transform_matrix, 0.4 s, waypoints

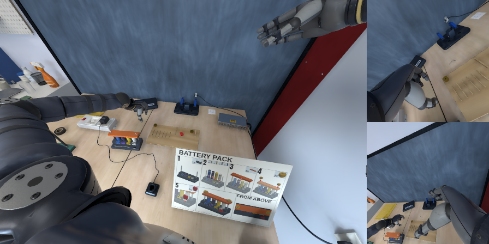R 561 38 610, -16 80 -57, 98 20 0, 96, tips 15 -12 123, 21 106 124, 4 106 125, -13 107 122, -28 104 102. L 511 533 146, 1 -1 -100, -96 -29 0, 34, tips 15 -11 124, 15 -77 125, 6 -44 74, -10 -40 66, -21 -39 60. Base. Head 29 46. Camera 121 39 687, 61 33 -72, 48 -88 0
right matrix: -0.116 0.980 -0.163 0.561 0.562 0.200 0.802 0.038 0.819 0.001 -0.574 0.610; gripper: 0.096; thumb: 0.015 -0.012 0.123; index: 0.021 0.106 0.124; middle: 0.004 0.106 0.125; ring: -0.013 0.107 0.122; little: -0.028 0.104 0.102
left matrix: 0.290 -0.957 0.005 0.511 -0.957 -0.290 -0.010 0.533 0.011 -0.002 -1.000 0.146; gripper: 0.034; thumb: 0.015 -0.011 0.124; index: 0.015 -0.077 0.125; middle: 0.006 -0.044 0.074; ring: -0.010 -0.040 0.066; little: -0.021 -0.039 0.060
base: 0.000 0.000 0.000
head: 0.498 0.798

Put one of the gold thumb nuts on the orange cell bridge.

right matrix: -0.110 0.980 -0.168 0.561 0.562 0.201 0.803 0.038 0.820 -0.006 -0.572 0.610
left matrix: 0.287 -0.958 0.009 0.568 -0.958 -0.287 -0.007 0.514 0.009 -0.007 -1.000 0.093; gripper: 0.025; thumb: 0.015 -0.019 0.124; index: 0.015 -0.070 0.125; ring: -0.010 -0.041 0.066; little: -0.021 -0.040 0.060
